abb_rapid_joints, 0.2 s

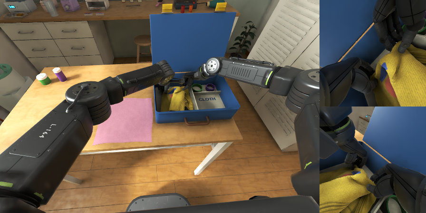R joints 86 42 -106 74 111 -37 5, 620 -171 55, -20 29 -94, 92 40 -7, 1, tips 16 36 102, 18 51 106, 3 48 105, -11 44 102, -23 45 92. L joints 77 -4 -94 49 58 -61 56, 630 -77 23, -14 1 -99, -98 11 14, 6, tips 14 -35 100, 18 -53 104, 3 -54 104, -10 -54 102, -23 -55 92. Torso joints 677. Base. Camera 130 -7 540, 62 -5 -79, -8 -100 0
T_ROB_R: MoveAbsJ [86.3,41.8,-105.5,73.9,110.7,-36.7,4.8], vmax, fine, tool0;
T_ROB_R: g_MoveTo 1.0;
T_ROB_R: Set_thumb [16.3,36.3,102.3];
T_ROB_R: Set_index [18.1,51.4,105.8];
T_ROB_R: Set_middle [2.9,48.4,104.9];
T_ROB_R: Set_ring [-10.7,43.8,102.1];
T_ROB_R: Set_little [-23.3,45.3,92.0];
T_ROB_L: MoveAbsJ [77.4,-4.0,-93.6,49.3,57.8,-61.5,56.3], vmax, fine, tool0;
T_ROB_L: g_MoveTo 5.7;
T_ROB_L: Set_thumb [13.8,-35.3,100.4];
T_ROB_L: Set_index [17.9,-52.8,103.7];
T_ROB_L: Set_middle [3.5,-54.4,103.8];
T_ROB_L: Set_ring [-10.5,-53.7,102.0];
T_ROB_L: Set_little [-23.3,-55.4,92.0];
Set_torso [677.1];
Set_base [0.0,0.0,0.0];

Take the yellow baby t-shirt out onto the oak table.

T_ROB_R: g_MoveTo 0.0;
T_ROB_R: Set_thumb [15.2,51.2,95.2];
T_ROB_R: Set_index [17.2,37.8,100.9];
T_ROB_R: Set_middle [3.4,42.9,102.1];
T_ROB_R: Set_ring [-10.7,43.5,102.0];
T_ROB_R: Set_little [-23.2,45.4,92.0];
T_ROB_L: MoveAbsJ [77.4,-3.6,-93.7,50.2,57.7,-61.7,56.7], vmax, fine, tool0;
T_ROB_L: g_MoveTo 0.0;
T_ROB_L: Set_thumb [14.9,-43.1,98.1];
T_ROB_L: Set_index [16.8,-45.0,102.4];
T_ROB_L: Set_middle [3.5,-50.7,103.5];
T_ROB_L: Set_ring [-10.5,-50.7,102.0];
T_ROB_L: Set_little [-23.3,-52.7,92.0];
Set_base [0.0,-0.1,0.0];
